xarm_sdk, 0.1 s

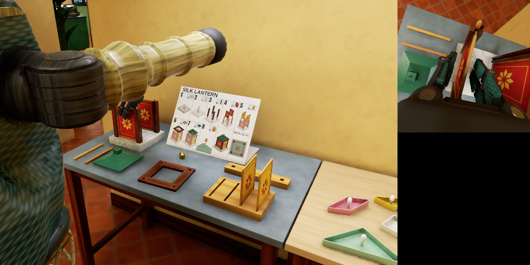R 892 23 177, 16 44 -88, 94 -34 0, 40. Base. Camera -474 -565 718, 90 16 -41, 17 -98 0
arm.set_servo_cartesian([892.1, 22.7, 176.7, 179.7, -28.1, 70.5])
arm.set_gripper_position(304)
base.move(0.0, 0.0, 0.0)

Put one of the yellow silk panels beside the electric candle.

arm.set_servo_cartesian([892.5, 22.5, 200.9, 179.7, -28.1, 70.5])
base.move(0.1, 0.1, 0.0)
